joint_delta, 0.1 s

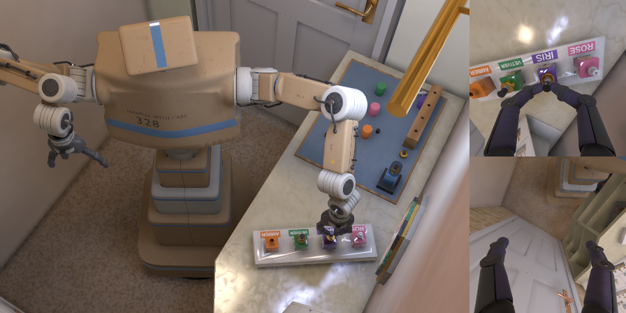R joints 158 28 -111 111 -84 59 75, 282 -226 1210, 0 0 -100, 0 100 0, 126, tips 0 -74 146, 0 74 147. L joints -40 136 11 94 -47 30 32, 381 492 967, 0 0 -100, 9 100 0, 8, tips 0 11 145, 0 -13 146. Torso joints 507. Base. Camera 986 245 2571, -47 -3 -88, -2 100 -2

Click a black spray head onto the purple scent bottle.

Ri500500500 L493498501499504495502492t500484492i500523489 B500500500
